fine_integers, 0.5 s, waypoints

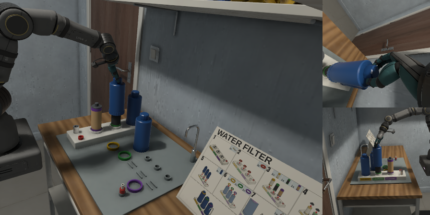R 556 94 304, 40 -13 -91, 34 94 1, 35, tips 13 14 104, 21 62 105, 6 62 105. Base. Camera 66 -805 608, 61 69 -39, 78 -62 12
55563,9398,30370,4697,26738,-898,3496,1348,1439,10444,2064,6194,10546,556,6196,10494,0,0,0

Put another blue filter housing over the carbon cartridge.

55534,9350,23647,4704,26731,-907,2039,1496,3541,9941,1905,5062,10320,527,5160,10184,-4,-9,0
